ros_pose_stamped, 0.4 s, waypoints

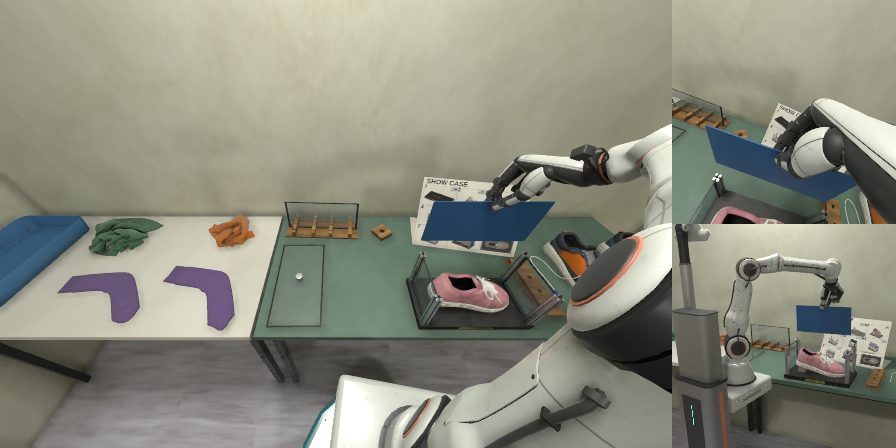R 581 -187 385, 5 35 -93, 99 9 9, 0, tips 20 59 176, 31 76 178, 7 77 177, -14 61 79, -31 60 72. Base. Camera 23 168 763, 72 12 -68, 16 -99 0
pose: {position: {x: 0.5811, y: -0.1866, z: 0.3845}, orientation: {x: -0.657, y: -0.732, z: -0.150, w: 0.101}}
gripper: {position: 0.0000}
thumb: {thumb_x: 0.0197, thumb_y: 0.0587, thumb_z: 0.1760}
index: {index_x: 0.0310, index_y: 0.0762, index_z: 0.1781}
middle: {middle_x: 0.0071, middle_y: 0.0767, middle_z: 0.1773}
ring: {ring_x: -0.0142, ring_y: 0.0609, ring_z: 0.0792}
little: {little_x: -0.0313, little_y: 0.0599, little_z: 0.0717}
base: {forward: 0.0000, left: 0.0000, turn_left: 0.000}

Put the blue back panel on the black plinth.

pose: {position: {x: 0.5695, y: -0.2127, z: 0.3525}, orientation: {x: -0.654, y: -0.735, z: -0.146, w: 0.106}}
gripper: {position: 0.0003}
thumb: {thumb_x: 0.0264, thumb_y: 0.0947, thumb_z: 0.1587}
index: {index_x: 0.0292, index_y: 0.0557, index_z: 0.1690}
middle: {middle_x: 0.0075, middle_y: 0.0601, middle_z: 0.1682}
ring: {ring_x: -0.0144, ring_y: 0.0613, ring_z: 0.0789}
little: {little_x: -0.0308, little_y: 0.0599, little_z: 0.0717}
base: {forward: 0.0000, left: 0.0001, turn_left: 0.000}
